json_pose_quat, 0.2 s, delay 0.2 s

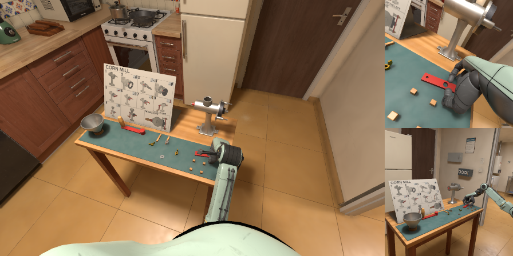R 541 204 -1, -7 22 -97, 96 29 -1, 8, tips 22 37 129, 26 74 131, 8 53 76, -13 50 69. Base. Head 31 49. Camera 97 41 739, 56 34 -75, 52 -85 0
{"arm": {"position": [0.541, 0.204, -0.001], "rotation": [0.094, -0.592, -0.797, -0.066], "gripper": 0.008, "thumb": [0.022, 0.037, 0.129], "index": [0.026, 0.074, 0.131], "middle": [0.008, 0.053, 0.076], "ring": [-0.013, 0.050, 0.069]}, "base": [0.000, 0.000, 0.000], "head": [0.549, 0.851]}

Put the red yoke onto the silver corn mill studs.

{"arm": {"position": [0.545, 0.199, 0.039], "rotation": [0.114, -0.606, -0.784, -0.073], "gripper": 0.000, "thumb": [0.025, 0.048, 0.124], "index": [0.026, 0.062, 0.125], "middle": [0.008, 0.055, 0.074], "ring": [-0.013, 0.052, 0.067]}, "head": [0.547, 0.852]}
